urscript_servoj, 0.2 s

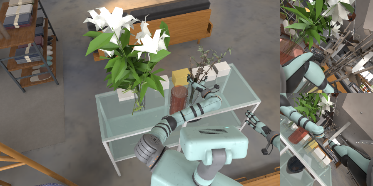R joints 73 81 -78 123 -139 13 -139, 490 -143 1008, 30 36 -88, 57 67 47, 25, tips 47 87 62, 23 121 82, 4 128 86. L joints 55 14 -32 72 83 123 -58, 658 234 1057, 93 36 0, 36 -93 0, 81, tips 13 14 101, 18 -93 102, 4 -89 105. Torso joints 255. Camera -234 37 2037, 50 36 -79, 51 -86 -6
servoj([1.2706, 1.4200, -1.3551, 2.1409, -2.4309, 0.2247, -2.4176]) # right
rq_move(177) # right
set_thumb([0.047, 0.087, 0.062]) # right
set_index([0.023, 0.121, 0.082]) # right
set_middle([0.004, 0.128, 0.086]) # right
servoj([0.9643, 0.2528, -0.5522, 1.2628, 1.4489, 2.1547, -1.0073]) # left
rq_move(0) # left
set_thumb([0.013, 0.014, 0.101]) # left
set_index([0.018, -0.093, 0.102]) # left
set_middle([0.004, -0.089, 0.105]) # left
set_torso([0.255])

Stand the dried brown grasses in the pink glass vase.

rq_move(176) # right
set_thumb([0.013, 0.010, 0.103]) # left
set_index([0.018, -0.088, 0.105]) # left
set_middle([0.004, -0.083, 0.105]) # left
